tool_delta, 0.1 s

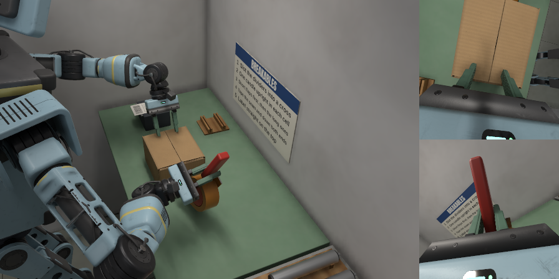R 19 779 827, 90 -20 39, 44 45 -78, 22. L -146 864 1119, 17 91 -39, -92 0 -38, 56. Base. Camera 1794, 0 63 78, 100 -1 0

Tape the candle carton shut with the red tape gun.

R511503476489521508478 L499500502500500500499 B500500500
